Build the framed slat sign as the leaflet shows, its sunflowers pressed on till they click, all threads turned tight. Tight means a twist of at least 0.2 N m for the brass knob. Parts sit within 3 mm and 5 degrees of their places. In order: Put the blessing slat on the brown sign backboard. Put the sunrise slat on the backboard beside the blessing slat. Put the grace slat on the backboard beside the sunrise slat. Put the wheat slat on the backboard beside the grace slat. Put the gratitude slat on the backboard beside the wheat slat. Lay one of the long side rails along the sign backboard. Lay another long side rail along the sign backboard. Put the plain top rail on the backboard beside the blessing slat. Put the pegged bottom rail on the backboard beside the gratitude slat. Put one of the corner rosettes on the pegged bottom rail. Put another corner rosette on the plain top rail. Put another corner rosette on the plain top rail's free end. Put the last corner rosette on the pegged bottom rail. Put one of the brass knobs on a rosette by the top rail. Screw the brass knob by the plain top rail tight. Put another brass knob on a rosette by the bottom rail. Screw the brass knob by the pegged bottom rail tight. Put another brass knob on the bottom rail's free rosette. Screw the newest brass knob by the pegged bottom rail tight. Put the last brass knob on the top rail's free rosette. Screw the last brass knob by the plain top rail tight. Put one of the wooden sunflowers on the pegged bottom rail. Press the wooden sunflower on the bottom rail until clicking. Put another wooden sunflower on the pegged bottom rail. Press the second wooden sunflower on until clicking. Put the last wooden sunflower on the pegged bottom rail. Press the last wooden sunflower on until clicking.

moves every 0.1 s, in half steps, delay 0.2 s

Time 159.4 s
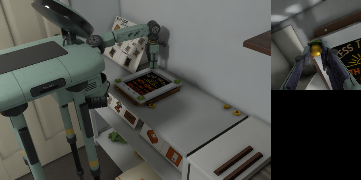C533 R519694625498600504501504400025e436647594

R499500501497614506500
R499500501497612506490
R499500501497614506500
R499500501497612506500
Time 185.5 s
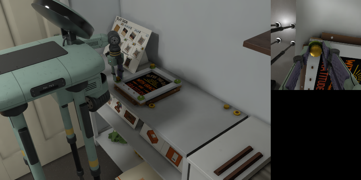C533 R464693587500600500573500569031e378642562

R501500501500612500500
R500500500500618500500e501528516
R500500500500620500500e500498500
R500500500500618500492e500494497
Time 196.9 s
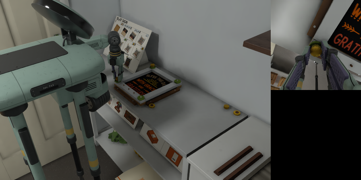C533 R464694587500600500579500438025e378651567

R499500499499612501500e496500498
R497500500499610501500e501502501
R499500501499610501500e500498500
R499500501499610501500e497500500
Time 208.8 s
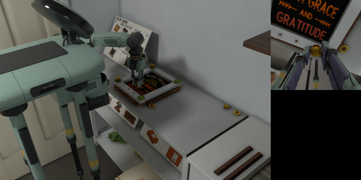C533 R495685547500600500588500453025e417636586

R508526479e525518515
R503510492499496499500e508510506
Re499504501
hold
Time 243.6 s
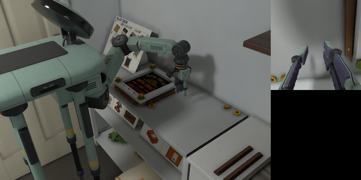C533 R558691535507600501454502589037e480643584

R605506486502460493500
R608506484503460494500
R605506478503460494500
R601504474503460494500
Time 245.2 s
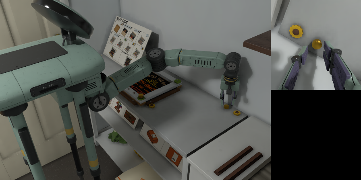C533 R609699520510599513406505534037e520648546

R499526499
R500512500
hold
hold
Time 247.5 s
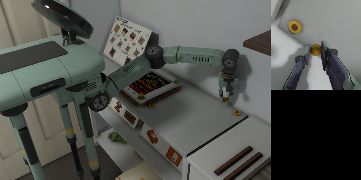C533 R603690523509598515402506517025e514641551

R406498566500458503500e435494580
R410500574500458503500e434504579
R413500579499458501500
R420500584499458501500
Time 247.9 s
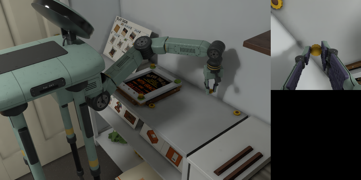C533 R584687535504598517401506488025e500638567

R425500587500460503500
R432502591500460503500
R436502598500458503500
R443502597499460501500
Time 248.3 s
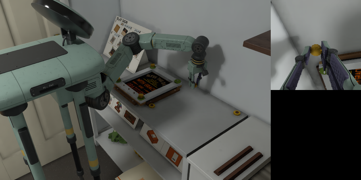C533 R568687552499599517408506460025e484636578

R447506596500460503500
R459518577501466501500
R471524557501474501500
R486518529500486500500
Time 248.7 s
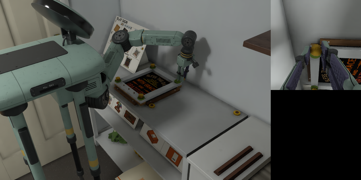C533 R556687571493599515423505436025e472636584

R494508511
hold
hold
R501504499
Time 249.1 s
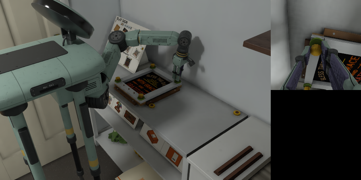C533 R553691576492599515429505430025e470637586

R503508497
R500512497
R500512500
hold
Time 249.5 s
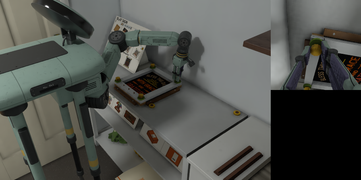C533 R553692576492599515429505430025e470638586

R500502500
hold
hold
R500502500500500500510
R500502500500500500505
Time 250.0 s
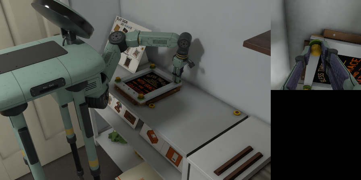C533 R553693576492599515429505430025e470638586

hold
hold
R500500500496500498500
R500498503488500493500
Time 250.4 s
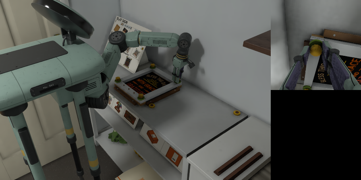C533 R553693576492599515429505430030e470638586

R500498503482500490500
R498498504479500489500
R499500501483478491500
R500500500492438494500
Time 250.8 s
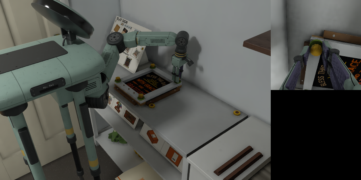C533 R553693576498600504429502429030e466641589

R500500497497408497500e497504503
R500498500500398500500
R499500501500396500500e500502500
R500500500500396500500e501506501
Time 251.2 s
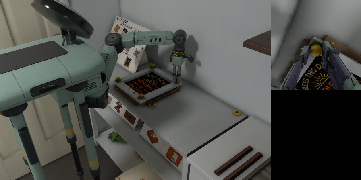C533 R553693576500600500477500403030e464642589

R501500499500394500500
R501500501500394500500e499496499
R500500500500394500500e501504501
R499500499500396500500
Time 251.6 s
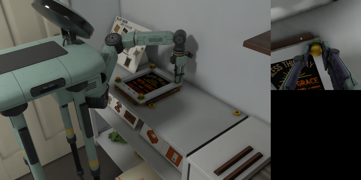C533 R553693577500600500549500413030e464641589

R500500500500398500500e501504501
R500500500500394500500e501504501
R500502500500394500500
R500500500500396500500e500498500
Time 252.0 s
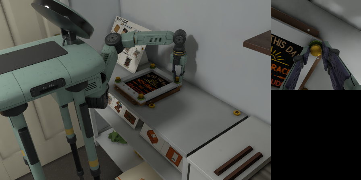C533 R553693576500600500595500469030e464642590

R500498500500398500500e501504501
R500500500500396500500
R500500500500394500500e500500500
R499500499500396500500e501504501
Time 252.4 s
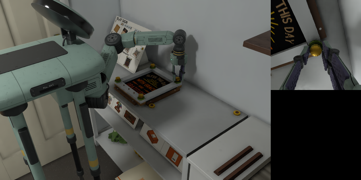C533 R553693577500600500591500541030e464641589

R500502500500420500500
R501500501500456500500
R500498500500510500490
R500500500500566500500
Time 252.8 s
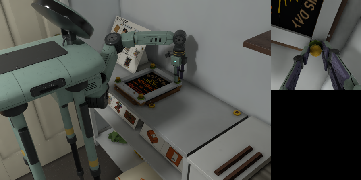C533 R553693576500600500556500583030e464640589

R500502500500602500500
R501500501500614500500
R501500501500614500500e510534510
R501500501500614500491
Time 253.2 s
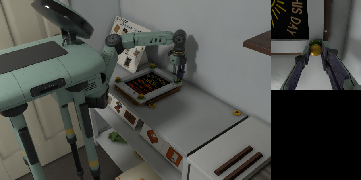C533 R553693576500600500593500537025e465644590

R501500501500614500500
R501500501500618500500
R501500501499616499500
R501500501499614499500e497498500
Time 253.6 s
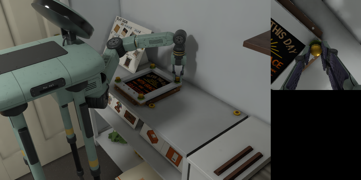C533 R553693576499600500591501458025e466650592

R501500501500616500500
R501500501501616499500
R501500501499616499500e499500501
R500500500499614499500e494492500
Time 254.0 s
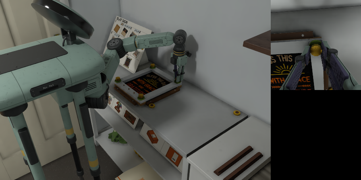C533 R553693576500600500532500405025e466651592

R500500500500612500500
R500500500500616500500
R500500500500616500500e499496499
R500500500500614500500
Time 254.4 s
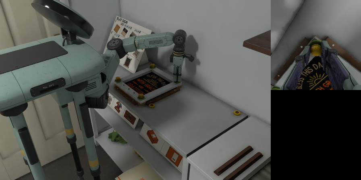C533 R553693577500600500453500412025e466652592

R500500500500612500500
R500500500500616500500e500496500
R500500500500616500500e496488498
R500500500500614500500
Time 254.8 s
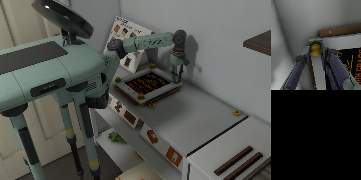C533 R553693577500600500404500473025e466652592

R500500500500616500500e503504500
R500500500500614500500e499494499
R500500500500614500500
R500500500500616500500
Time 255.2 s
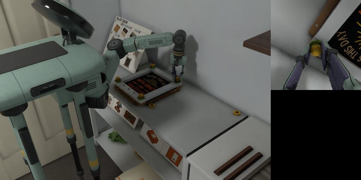C533 R553693576500600500414500551025e466651592

R500500500500614500500
R500500500500614500500
R500500500500590500510
R500500500500546500506
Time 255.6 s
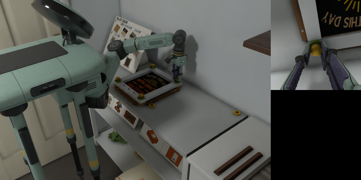C533 R553693576500600500479500598025e467655593

hold
hold
hold
hold
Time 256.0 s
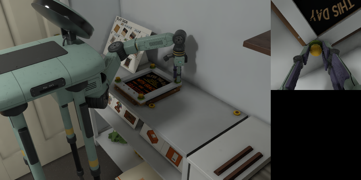C533 R553693576500600500499500600031e467656593

R500500500500454500500
R500500500500408500500
R500500500500384500500
R500500500500384500500
R499500501500382500500
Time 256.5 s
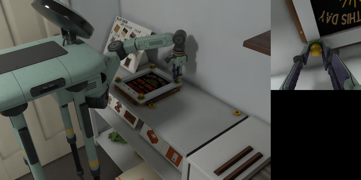C533 R553693576500600500451500587031e467653593

R500500500500384500500e493470493
R500500500500380500500
R501500501500382500500
R499500501500382500500
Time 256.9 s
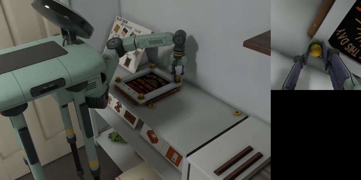C533 R553693576500600500402500522031e465647591

R500500500500382500500
R500498500500382500500
R500500500500380500500e497490497
R500500500500382500500
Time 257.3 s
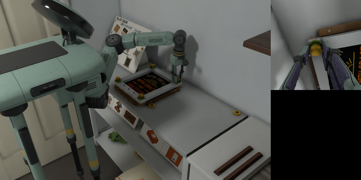C533 R553693576500600500419500442031e464642589

R501500499500384500500e500506503
R500498500501384499500e500506503
R500500500501384499500
R500500500500384500500e500502500
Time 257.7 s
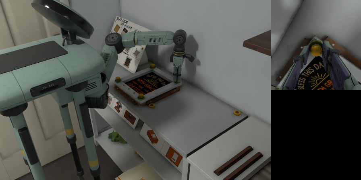C533 R553693576500600500489500401031e464642590

R500500500500380500500
R500502500500382500500e500508503
R500500500500384500500e500506503
R500500500500384500500
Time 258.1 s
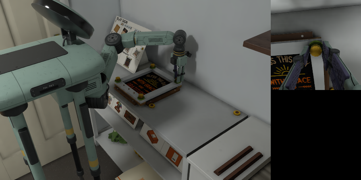C533 R553693577500600500566500425031e464641589

R500500500500382500500e500500500
R500498500500382500500e500500500
R500500500500384500500e499496499
R500500500500382500500e499502501
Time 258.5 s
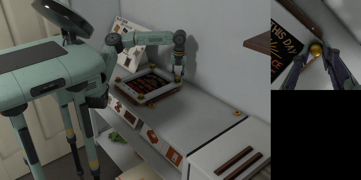C533 R553693576500600500600500498031e464642589

R499500499500388500500
R500502500500428500500
R500500500500478500489
R500500500500542500500
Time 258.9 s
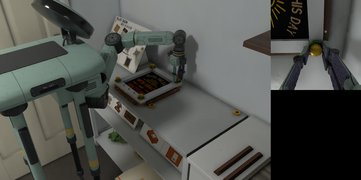C533 R553693576500600500577500564031e464640589

R501500501500590500500
R501500501500614500500e508536512
R501500501500616500500
R501500501500616500491
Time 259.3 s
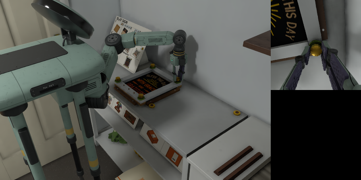C533 R553693576500600500598500519025e465644590

R501500501500618500500
R501500501500618500500
R501500501499618499500
R500500500499620499500e500508503
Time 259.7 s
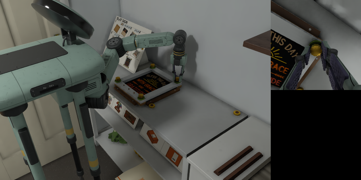C533 R553693576499600500581501442025e466650592

R500500500500620500500e497498500
R500500500499618499500
R500500500499616499500e503510503
R500500500500618500500e499492499
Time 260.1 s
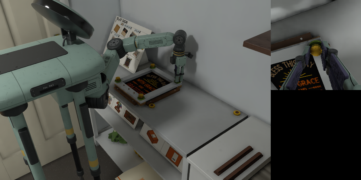C533 R553693577500600500511500401025e466651592

R500500500500618500500
R500500500500616500500
R500500500500620500500e501496499
R500500500500618500500
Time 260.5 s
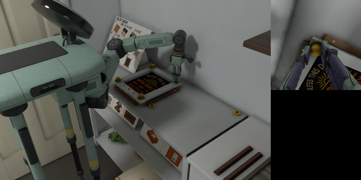C533 R553693577500600500434500425025e466652592

R500500500500618500500
R500500500499618501500e501498499
R500500500500618500500e497486497
R500500500500618500500
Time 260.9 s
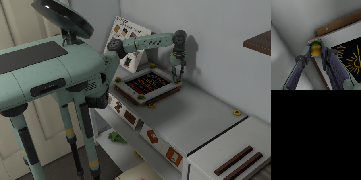C533 R553693577500600500400500499025e466652592

R500500500501618501500e504508502
R500500500501616501500e499494499
R500500500500620500500
R500500500501616501500
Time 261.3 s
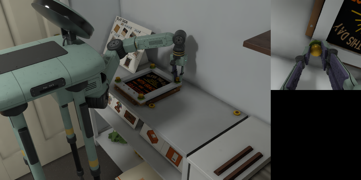C533 R553693576500600500433500574025e466651592

R500500500501610501510
R500500500500572500506
R500500500500528500500
hold
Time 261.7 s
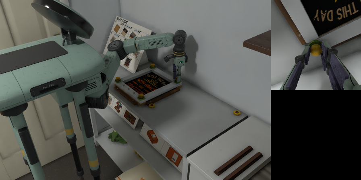C533 R553693576500600500497500600030e467654593

R500500500
hold
hold
R500500500500456500500
R500500500500410500500
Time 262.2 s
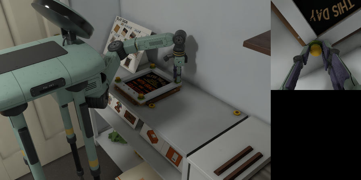C533 R553693577500600500499500600031e467654593

R500500500500386500500e492472494
R500500500500386500500
R500500500500386500500
R500500500500384500500
